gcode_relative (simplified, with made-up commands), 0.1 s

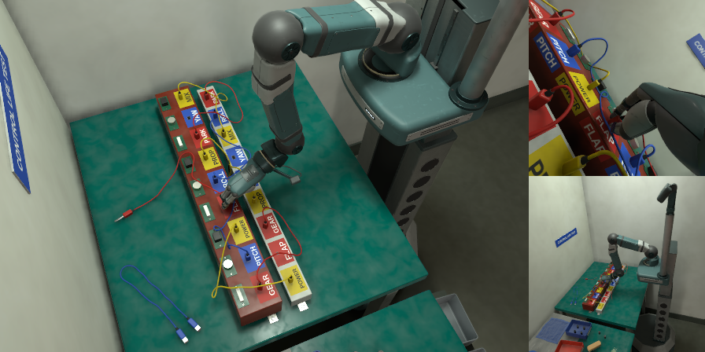R 519 74 87, 46 -9 -88, 85 33 41, 0, tips 10 39 123, 17 60 127, 6 45 64. Base. Camera 689 729 1226, -21 -51 -83, -92 38 0

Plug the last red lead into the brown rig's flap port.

G91 G1 X0.5 Y0.5 Z-0.1
